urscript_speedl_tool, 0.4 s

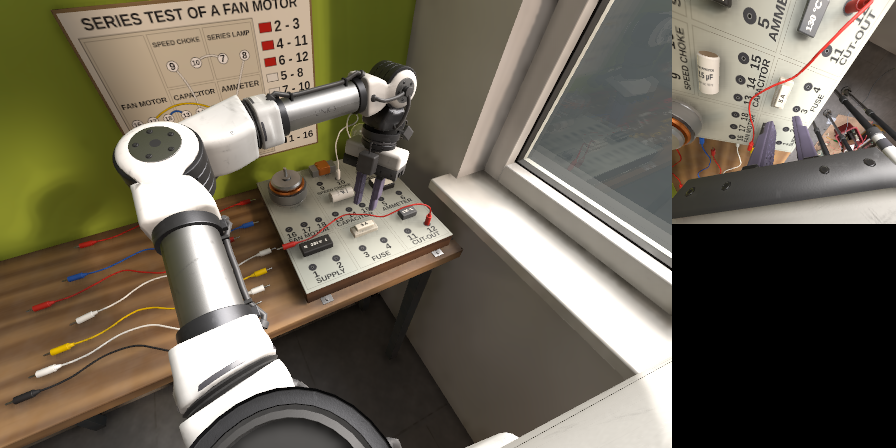R 62 431 460, -13 97 -22, 85 0 -53, 24. Base. Camera 567, 0 74 68, 100 0 0

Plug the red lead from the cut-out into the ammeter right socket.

speedl(in_tool([-0.054, -0.131, 0.043, 0.41, -0.90, 0.85]), a=5)
rq_move(199)
set_base([0.000, 0.000, 0.000])
